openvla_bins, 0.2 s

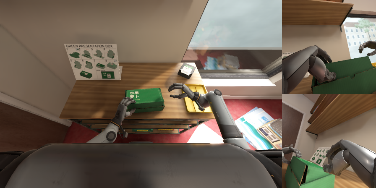R 205 -8 636, -89 16 44, -33 -88 -33, 27, tips 17 25 123, 25 68 125, 6 69 125, -14 67 121. L -50 74 624, 62 -24 75, 8 96 25, 37, tips 18 -19 124, 26 -70 125, 6 -74 125, -16 -85 121. Base. Head 0 58. Camera 1490, 0 -53 -85

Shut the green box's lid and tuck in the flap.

141 118 130 131 150 147 61 128 129 128 128 127 128 128 126 128 128 128 128 130 132 127 113 129 127 148 127 135 128 129 118 128 128 119 127 127 120 128 128 128 128 128 128
